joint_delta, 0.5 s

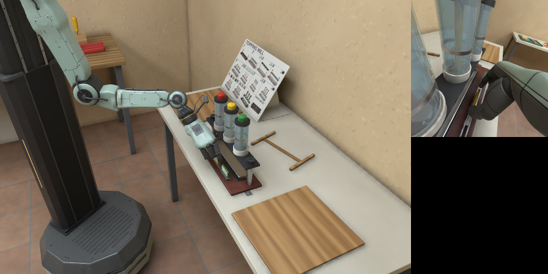R joints -32 9 81 -30 -59 81, 612 245 62, 20 30 -93, 83 -56 0, 37, tips 19 17 149, 20 95 150, 8 52 89, -13 49 80. Torso joints 752. Base. Camera 1184 -657 898, -46 67 -58, 83 55 -2

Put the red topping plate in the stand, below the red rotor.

R391459619469372554502t500498500i500501500m500500501r500500500 B500500500
